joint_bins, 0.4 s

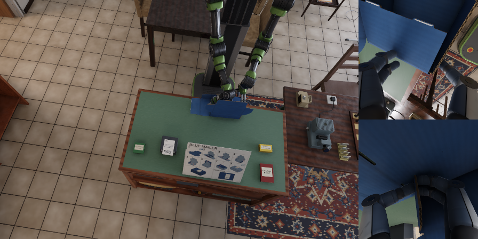R joints -26 24 41 -33 -86 -23, 554 -87 5, 32 -5 -95, 42 90 10, 0, tips 0 -11 124, 12 2 129, -12 1 129. L joints -17 0 89 10 -104 31, 460 112 76, 36 7 -93, -90 -21 -37, 78, tips 0 48 145, 12 -50 147, -12 -45 146. Torso joints 789. Base. Camera 1498 -375 1797, -43 1 -90, -9 99 5

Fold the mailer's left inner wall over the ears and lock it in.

128 129 119 127 133 131 0 128 128 128 128 128 128 128 128 128 113 138 110 112 125 158 126 128 126 128 128 131 128 128 128 128 128 128 128 128
